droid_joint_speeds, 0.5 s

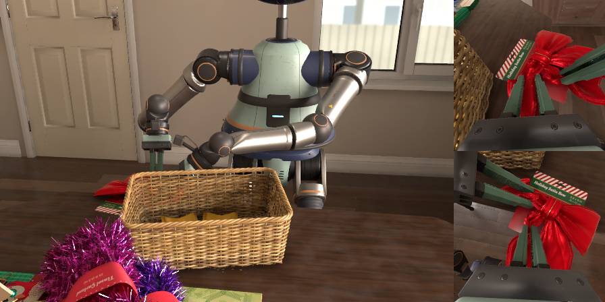R joints -8 46 14 134 -133 88 16, 396 -334 20, 54 7 -84, 13 -99 0, 6. L joints 64 -21 -74 48 -113 41 -18, 472 -315 19, 20 -76 -62, -97 -23 -2, 23. Torso joints 213. Camera 1532 13 618, -91 -12 -39, -12 99 -1

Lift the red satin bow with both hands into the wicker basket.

[0.01, 0.10, 0.24, 0.16, 0.28, 0.22, 0.05, 0.92, 0.11, 0.16, -0.09, 0.56, -0.37, 0.20, 0.77, 0.91, 0.001]
